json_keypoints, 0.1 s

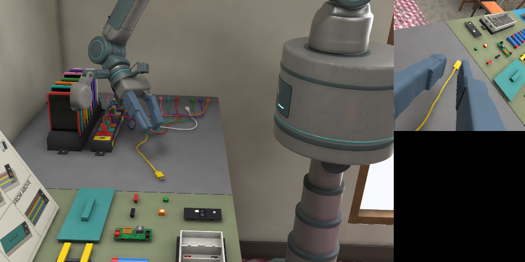R 523 156 104, -49 66 -57, 75 65 13, 22. Base. Camera 444 1160 539, -4 -91 -40, -100 2 4
{"arm": {"points": [581.1, 76.0, 171.9, 507.3, 142.0, 101.0, 538.3, 169.2, 106.3]}, "base": [0.0, 0.0, 0.000]}

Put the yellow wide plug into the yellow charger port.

{"arm": {"points": [560.4, 100.2, 135.2, 491.2, 182.6, 78.1, 526.3, 204.5, 82.4]}}
